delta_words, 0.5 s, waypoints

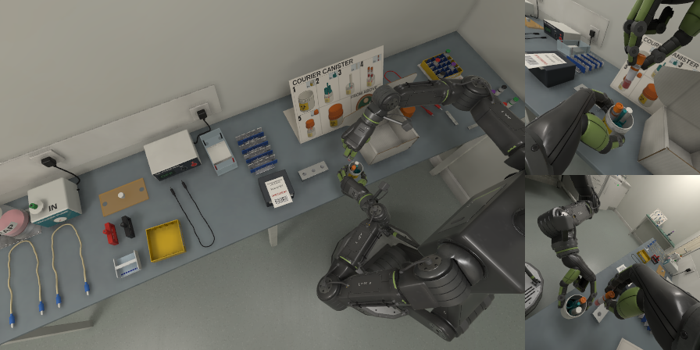R 279 951 465, -3 100 -3, -69 -4 -72, 6, tips 15 36 124, 24 59 126, 6 55 124, -11 42 56, -22 42 51. L 313 1075 445, 31 52 80, 94 -3 -35, 48, tips 15 -16 124, 24 -78 125, 6 -78 125, -10 -43 56, -22 -42 51. Base. Camera 1183, -4 93 38, 100 4 0

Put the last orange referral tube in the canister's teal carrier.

R right 42 down 9 near 24 ccw 22 tipright 1 close 6t504510497i498490497m500499500r500500500l500500500 L right 0 close 15t504460487i498522496m500520494r500500500l500500500 B500500500
